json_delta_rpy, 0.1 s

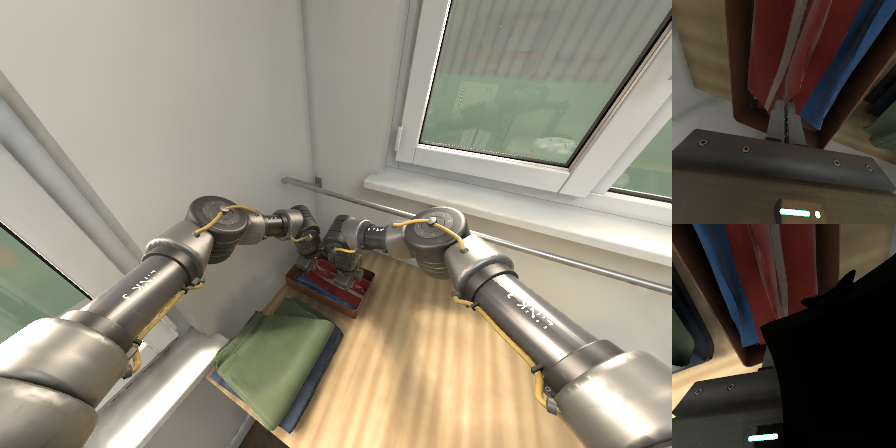R 619 -23 93, 25 -12 -96, 87 -41 28, 3. L 694 117 86, 30 -2 -95, -86 42 -28, 2. Base. Head 3 39. Camera 136 4 744, 78 4 -63, 5 -100 0

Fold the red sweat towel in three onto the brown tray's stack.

{"right": {"position": {"x": -4.9, "y": 2.3, "z": -4.4}, "rotation": {"roll": 0.5, "pitch": 0.9, "yaw": 0.0}, "grip": 0.05}, "left": {"position": {"x": -4.9, "y": 2.3, "z": -3.8}, "rotation": {"roll": 0.6, "pitch": 1.0, "yaw": 0.1}, "grip": 0.00}}
